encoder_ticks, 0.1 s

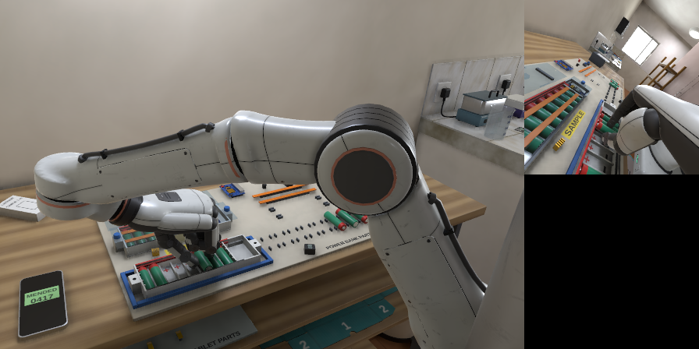R joints -60 26 84 -91 139 82, 431 325 863, 9 -28 -96, 25 -92 29, 2, tips 21 50 177, 22 83 178, 9 64 90, -14 60 80, -31 60 72. Torso joints 294. Base. Camera -213 385 1360, 86 -23 -45, -24 -97 4
1364,2349,3007,1015,3629,2986,2,21,50,177,22,83,178,9,64,90,-14,60,80,-31,60,72,294,0,0,2048

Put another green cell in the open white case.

1366,2352,3002,1013,3636,2973,2,21,49,177,22,84,178,9,63,90,-14,59,80,-31,59,73,294,0,0,2048
